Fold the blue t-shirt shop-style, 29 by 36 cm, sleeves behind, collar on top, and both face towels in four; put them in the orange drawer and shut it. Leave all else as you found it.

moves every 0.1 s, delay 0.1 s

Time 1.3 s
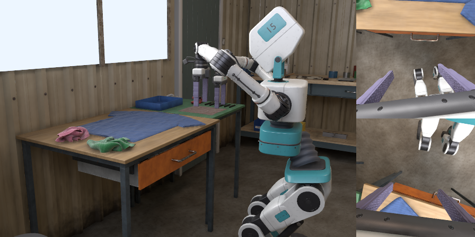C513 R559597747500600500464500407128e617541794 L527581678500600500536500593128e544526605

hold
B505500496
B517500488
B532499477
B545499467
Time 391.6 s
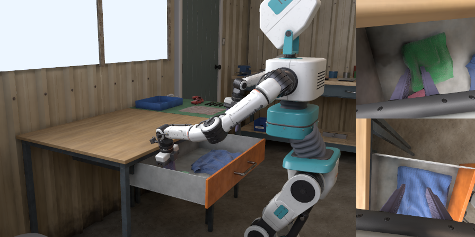C513 R575630742485598510584518449060e649551772 L492671645511597520551477583027e534589579

L503506501498500500494
L503505501
L503505501499500500495
hold
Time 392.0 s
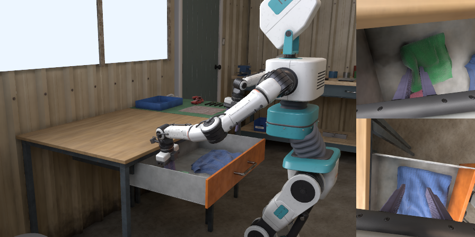C513 R575630742485598510584518449060e649551772 L492671646511597519551478583019e534589579

L503505501499500499494
L503505502
L503506502499500499492
L503506502499500500493
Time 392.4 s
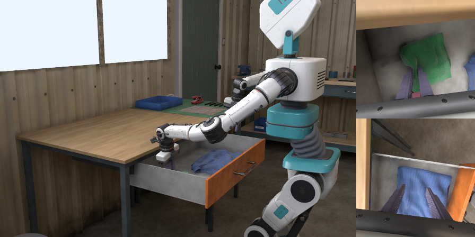C513 R575630742485598510584518449060e649551772 L493670646512597519551477583011e534590579

L503506501499500500495
L503506500499501500495
L502506499499501499495
hold
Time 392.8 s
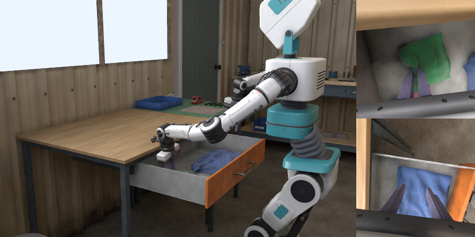C513 R575630742485598510584518449060e649551772 L493670647511598519551478583010e534590580

L502506499
hold
hold
L504496502
L506487504499500500500
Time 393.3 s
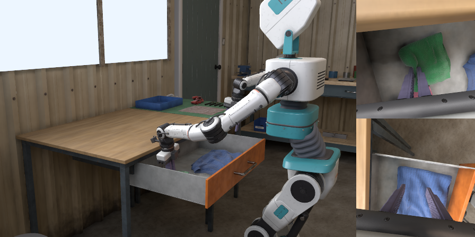C513 R575630742485598510584518449060e649551772 L493670647512597519551478583009e534589579

L506481506
L506477507
L507477509501500500500
L509479512
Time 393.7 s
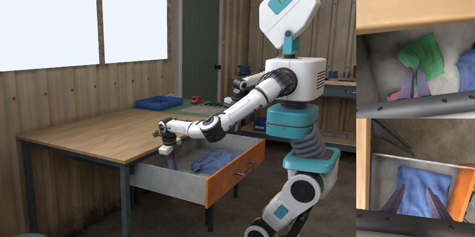C513 R575630742485598510584518449060e649551772 L496661649512598518551479583009e533587578

L510479514501500499500
L511479514
L511479514501500499500
L510480514
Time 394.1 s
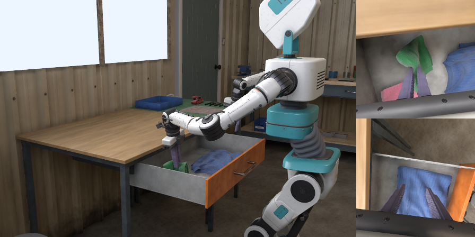C513 R575630742485598510584518449060e649551772 L500652655512597519551477583009e532586579

L510483514501500499500
L510487514502501499500
L510488514502501499500
L510488514502500498500
